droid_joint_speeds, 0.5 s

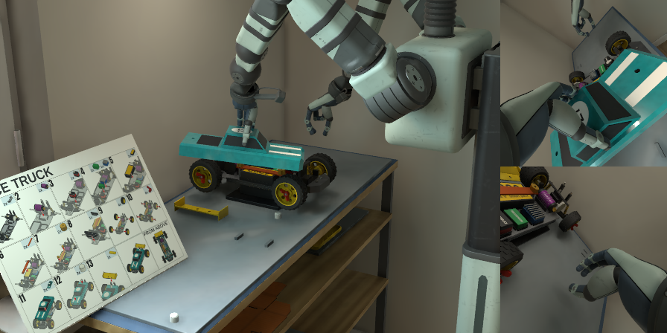R joints 141 17 1 136 7 32 -12, 432 -235 149, 0 0 -100, 100 -1 0, 23, tips 12 21 104, 20 57 105, 5 58 105, -9 34 55. L joints 144 20 20 118 2 -11 -67, 463 107 225, 6 12 -99, -42 90 9, 81, tips 12 11 103, 18 -90 104, 4 -88 105, -10 -87 102. Torso joints 776. Base. Camera -383 1565 772, 47 -81 -35, -87 -49 -1

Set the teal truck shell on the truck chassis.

[0.00, 0.00, 0.00, 0.00, 0.00, 0.00, 0.00, 0.70, 0.000, 0.000, 0.000, 0.000, 0.000, 0.000, 0.000, 0.000, 0.000, 0.000, 0.000, 0.000, -0.44, -0.33, 0.28, -0.62, -0.24, -0.50, -0.16, 0.10, 0.002, 0.002, 0.001, 0.000, 0.000, 0.000, 0.000, 0.000, 0.000, 0.000, 0.000, 0.000, 0.000, 0.000, 0.000, 0.000]
